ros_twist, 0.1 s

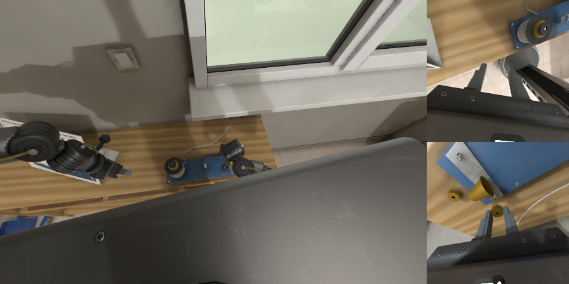R 407 -184 71, 34 -17 -92, 45 89 0, 23. L 370 289 230, 5 -19 -98, -62 -78 12, 46. Base. Camera 110 -15 849, 43 -10 -90, -24 -97 0

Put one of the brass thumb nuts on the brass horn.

right_twist: {linear: {x: -0.048, y: 0.022, z: -0.012}, angular: {x: 0.00, y: 0.00, z: 0.00}}
right_gripper: {position: 0.000}
left_twist: {linear: {x: 0.000, y: 0.000, z: 0.000}, angular: {x: 0.00, y: 0.00, z: 0.00}}
left_gripper: {position: 0.046}
cmd_vel: {linear: {x: 0.000, y: 0.000}, angular: {z: 0.00}}
